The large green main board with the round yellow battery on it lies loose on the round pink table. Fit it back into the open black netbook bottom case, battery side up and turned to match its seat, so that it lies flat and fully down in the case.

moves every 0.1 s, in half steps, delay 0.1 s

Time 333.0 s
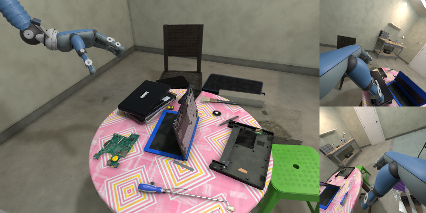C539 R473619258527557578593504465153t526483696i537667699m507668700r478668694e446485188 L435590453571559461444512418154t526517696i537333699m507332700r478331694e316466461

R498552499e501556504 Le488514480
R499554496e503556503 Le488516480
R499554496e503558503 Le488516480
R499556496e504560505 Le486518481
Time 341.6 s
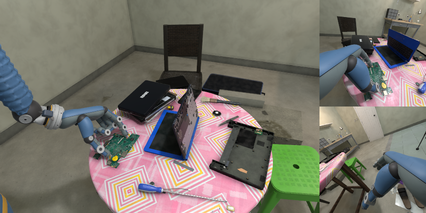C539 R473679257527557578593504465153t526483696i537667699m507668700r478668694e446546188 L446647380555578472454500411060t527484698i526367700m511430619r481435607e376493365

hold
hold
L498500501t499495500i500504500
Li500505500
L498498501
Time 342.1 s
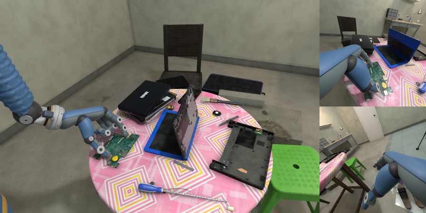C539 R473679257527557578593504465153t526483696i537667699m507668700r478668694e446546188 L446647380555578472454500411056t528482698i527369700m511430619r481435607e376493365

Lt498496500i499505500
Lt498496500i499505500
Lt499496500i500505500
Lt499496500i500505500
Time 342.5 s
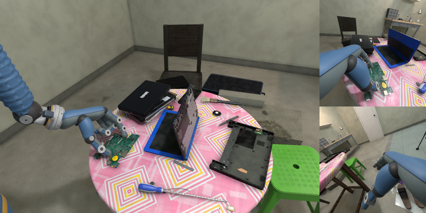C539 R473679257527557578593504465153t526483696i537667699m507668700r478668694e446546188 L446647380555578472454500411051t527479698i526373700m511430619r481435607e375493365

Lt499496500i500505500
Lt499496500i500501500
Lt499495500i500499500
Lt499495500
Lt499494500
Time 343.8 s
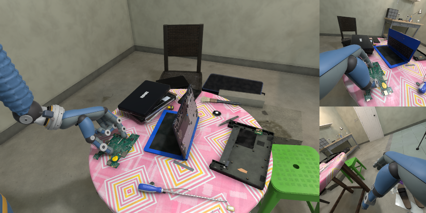C539 R473679257527557578593504465153t526483696i537667699m507668700r478668694e446546188 L446647380555578472454500411038t527467698i526376700m511430618r481435605e375493365

L496488501m500500495r500500495
L496480501m500500495r500500495
L496474501m500500495r500499495
L498468501m500500495r500499496
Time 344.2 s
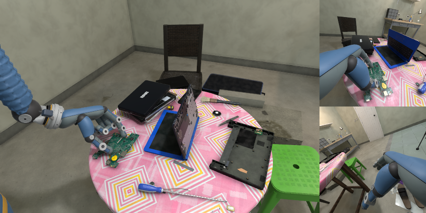C539 R473679257527557578593504465153t526483696i537667699m507668700r478668694e446546188 L446645380555579472454500411039t527468698i527376700m511430611r481435598e374492364

L498466501m500500495r500499496
L498468501m500500495r500499496
L498476501m500499496r500499496
L498484501
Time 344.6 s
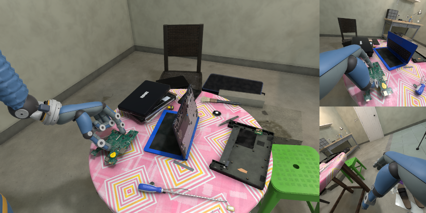C539 R473679257527557578593504465153t526483696i537667699m507668700r478668694e446546188 L445640380555579472454500411039t526468698i527376700m511430604r481433592e369488363

Lm500498498r500498498
hold
hold
L501480502
L502458501
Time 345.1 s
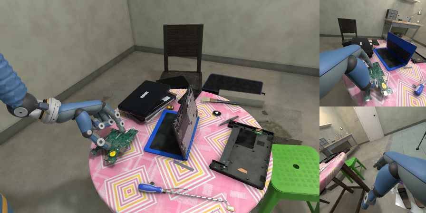C539 R473679257527557578593504465153t526483696i537667699m507668700r478668694e446546188 L446639380555579472454500411040t526468698i527376700m511428602r481431590e368486363

L514420498e430452474
L524388495500502500500e403438459
L540370493e390436444
L552364491
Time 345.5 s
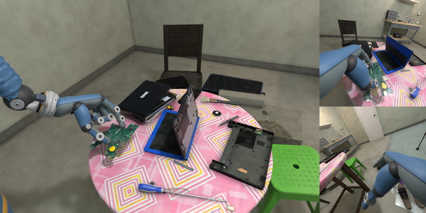C539 R473679257527557578593504465153t526483696i537667699m507668700r478668694e446546188 L448629380555578472454500411040t526468698i527376700m511428602r481431590e358480360

L564370490501502502500
L574376489
L584384487
L593390484502502499500
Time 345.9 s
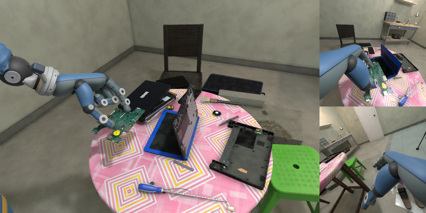C539 R473679257527557578593504465153t526483696i537667699m507668700r478668694e446546188 L458608378554579471453499412040t526468698i527376700m511428602r481431590e341472349

L601400482
L609408479
L615422480503500497500
L621434480503500497500
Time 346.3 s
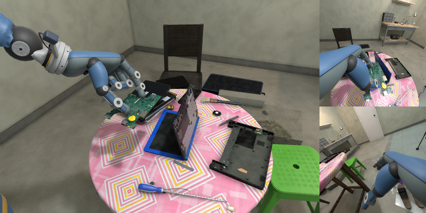C539 R473679257527557578593504465153t526483696i537667699m507668700r478668694e446546188 L475591375552580470452498412040t526468698i527376700m511428602r481431590e340473339

L623448479
L621462480e584548482
L623476479503500495500e591550505
L629488478e598554524
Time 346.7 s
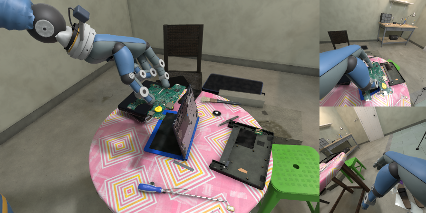C539 R473679257527557578593504464153t526483696i537667699m507668700r478668694e446546188 L498581371550581471452498412040t526468698i527376700m511428602r481431590e353481333

L635504478501500496500e608566527
L637518478501500496500e615576530
L633534477501500496500e616588529
L629546478e616598527
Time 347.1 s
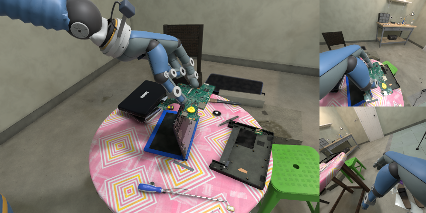C539 R473679257527557577593504464153t526483696i537667699m507668700r478668694e446546188 L521582366549582471451499413040t526468698i527376700m511428602r481431590e370491339

L621562480500500494500e613610524
L617574481500500494500e612620522
L610586483e606630522
L601596484500500494500e602640521
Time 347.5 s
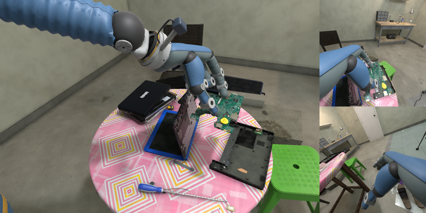C539 R473679257527557577593504464153t526483696i537667699m507668700r478668694e446546188 L542592363548583471451498413040t526468698i527376700m511428602r481431590e388508345

L591606484e593648519
L581616485500500494500e585654521
L571624488503500495500e577660528
L560628491e569664532
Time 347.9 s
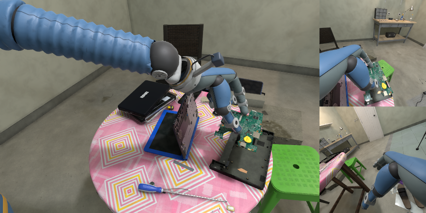C539 R473679257527557577593504464153t526483696i537667699m507668700r478668694e446546188 L556607360548583471450498413040t526468698i527376700m511428602r481431590e398524348

L546626495e558660527
L532620497
L518598499
L508570500
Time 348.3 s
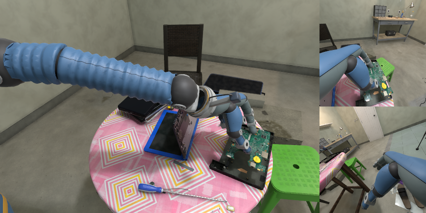C539 R473679257527557577593504464153t526483696i537667699m507668700r478668694e446546188 L566631358547584472450499413040t526468698i527376700m511428602r481431590e408551353

L500538500
hold
hold
hold
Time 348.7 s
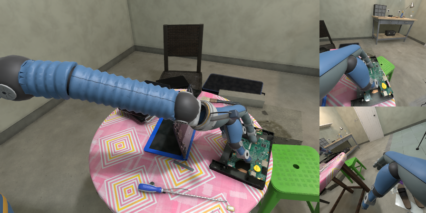C539 R473679257527557578593504465153t526483696i537667699m507668700r478668694e446546188 L567638358549583472450500413040t526468698i527376700m511428602r481431590e409555353

L494504500500500500500
L491508498501500502500
L491512498499500502500
L491512498499500502500
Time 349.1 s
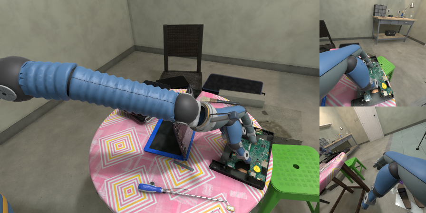C539 R473679257527557578593504465153t526483696i537667699m507668700r478668694e446546188 L567639358549583472450500413040t526468698i527376700m511428602r481431590e409556352

L491514498
L491516498
L493514498
L494512500
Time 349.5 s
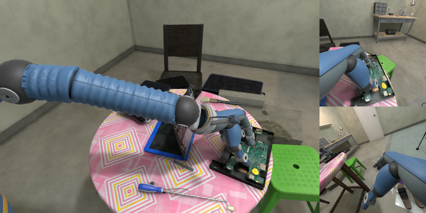C539 R473679257527557578593504465153t526483696i537667699m507668700r478668694e446546188 L567642358548583472450499413040t526468698i527376700m511428602r481431590e410558353

L495506497
L495502495
L495498491
L494498493
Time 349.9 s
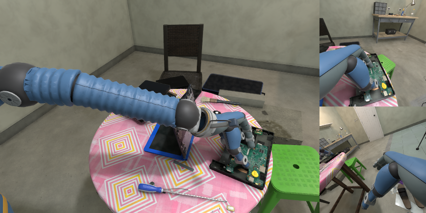C539 R473679257527557578593504465153t526483696i537667699m507668700r478668694e446546188 L567644357548583472450499413040t526468698i527376700m511428602r481431590e410560352

L495498495
L493500498499500498500
L494500500
L492502500499500496500
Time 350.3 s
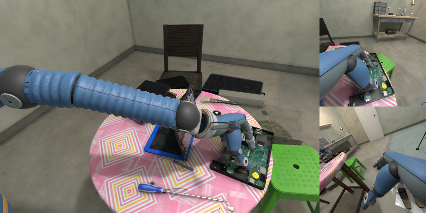C539 R473679257527557578593504465153t526483696i537667699m507668700r478668694e446546188 L567645356548583472450499413040t526467698i527376700m511428602r481431590e410561352

L492502500
L490502501
hold
L492500500
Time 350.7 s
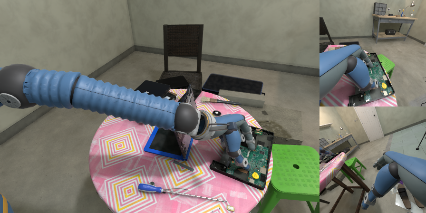C539 R473679257527557578593504465153t526483696i537667699m507668700r478668694e446546188 L567645356549582471450499413040t527467698i527376700m511428602r481431590e410560351

L492500500
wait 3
Lt500489499i500511499m500500501r500500501
Lt499500500i500503500m500502507r500502507
Lt499512500i499494500m500503512r500504511
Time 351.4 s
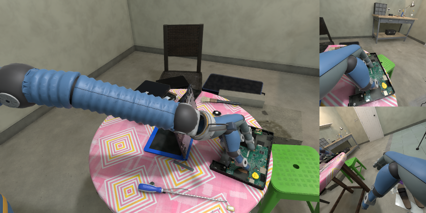C539 R473679257527557578593504465153t526483696i537667699m507668700r478668694e446546188 L567645356549582471450500413039t527467698i527376700m511428602r481431591e410560351

Lt500516500i500490500m500500510r500502509
Lt500517500i500489500m500499510r500501509
L494500500t500508500i499491500m500500507r500501507
Lt500502500i499495500
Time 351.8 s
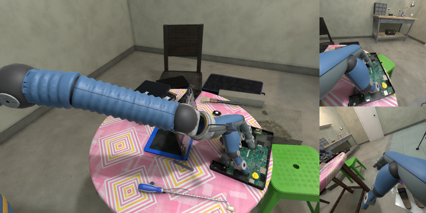C539 R473679257527557578593504465153t526483696i537667699m507668700r478668694e446546188 L567646356549582472450500413060t527484698i527367700m511430617r481435604e410560351

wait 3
L494492502t500499500
L494482500i500498500
L491460498499498498500i500499500
L486432496504496493500i500501500e496464495
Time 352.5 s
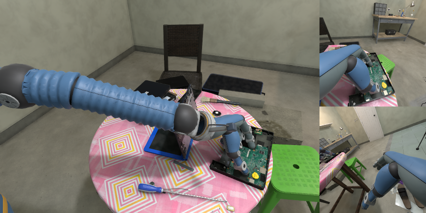C539 R473679257527557578593504465153t526483696i537667699m507668700r478668694e446546188 L567645356549582472451500413061t527484698i526364700m511430620r481436607e409558351

L481416491507492490500i500502500e489444491
L475414484511490487500i500502500e488440493
L471424479511488487500i500502500e486448496
L468432474511488487500e487454498
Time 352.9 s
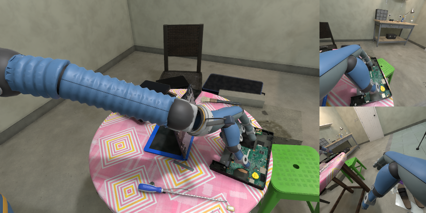C539 R473679257527557578593504465153t526483696i537667699m507668700r478668694e446546188 L565634356555580476454505411060t527484698i526365700m511430620r481436607e407547348

L460436468510488485500e485452498
L449438460512488484500e483452499
L442446456512488482500e485458498
L441458452512488484500e487472499
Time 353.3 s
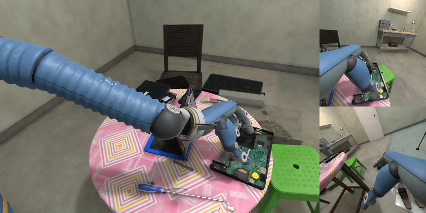C539 R473679257527557578593504465153t526483696i537667699m507668700r478668694e446546188 L560623352564576487462516409059t527484698i526367700m511430620r481436607e403535345

L449470460509490487500e495486504
L468484474e502502508
hold
hold
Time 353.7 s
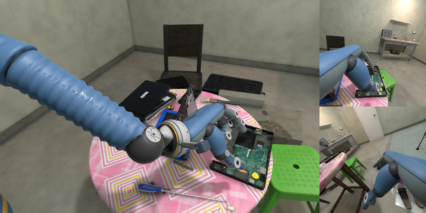C539 R473679257527557578593504465153t526483696i537667699m507668700r478668694e446546188 L551617345571571496470525408059t527484698i526367700m511430620r481436607e399528343

hold
hold
hold
hold
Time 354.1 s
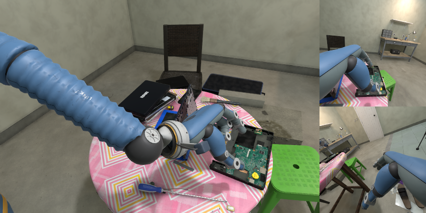C539 R473679257527557578593504465153t526483696i537667699m507668700r478668694e446546188 L551618345570571496470524408059t527484698i526367700m511430620r481436607e400528344

L496494501
L494494502
hold
hold
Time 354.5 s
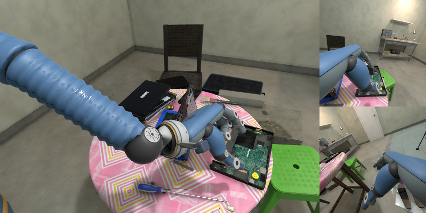C539 R473679257527557578593504465153t526483696i537667699m507668700r478668694e446546188 L551617345570571495470524408059t527484698i526367700m511430620r481436607e399528344

hold
hold
hold
hold
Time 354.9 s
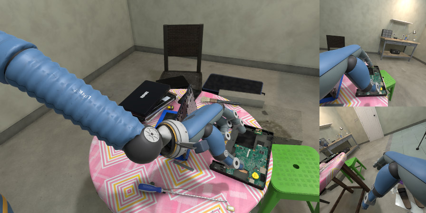C539 R473679257527557578593504465153t526483696i537667699m507668700r478668694e446546188 L551617345570571495470524408059t527484698i526367700m511430620r481436607e399527344

hold
hold
hold
hold
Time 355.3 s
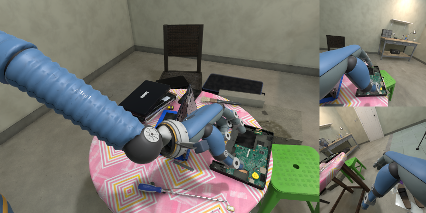C539 R473679257527557578593504465153t526483696i537667699m507668700r478668694e446546188 L551617345570571495470524408059t527484698i526367700m511430620r481436607e399527344

done
